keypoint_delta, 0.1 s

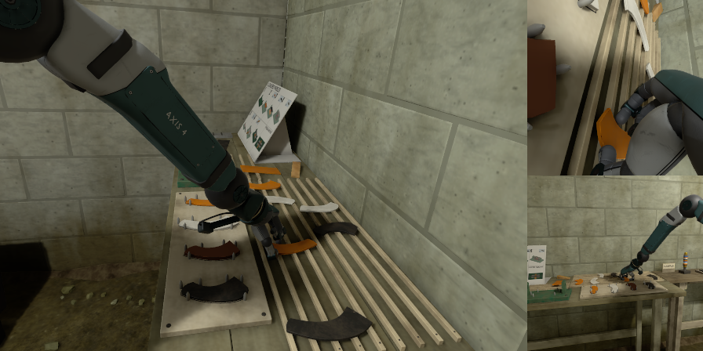R 57 416 585, 46 88 -10, 23 -1 97, 18, tips 16 23 107, 17 68 108, 7 43 69. Base. Camera 425, 2 38 92, 100 -5 0

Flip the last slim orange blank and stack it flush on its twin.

R511496502472512501477512490t500501499i500497499m500500500 B500500500
